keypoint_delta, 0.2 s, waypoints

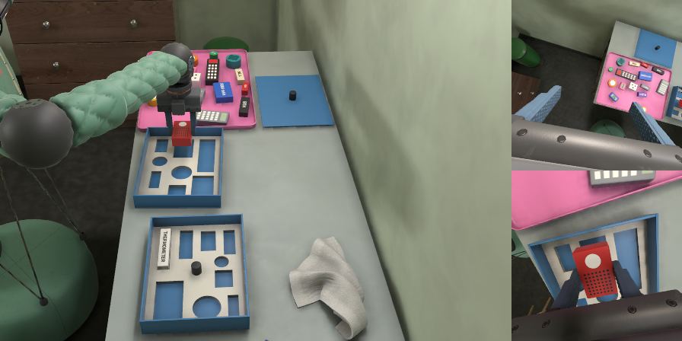R -183 890 1216, 1 100 0, 100 -1 2, 49. L -330 488 1805, 43 90 6, 14 0 -99, 110. Base. Camera 966, 1 65 76, 100 -2 0

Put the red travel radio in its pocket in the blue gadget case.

R500505500509500500490500500 L500500500 B500500500
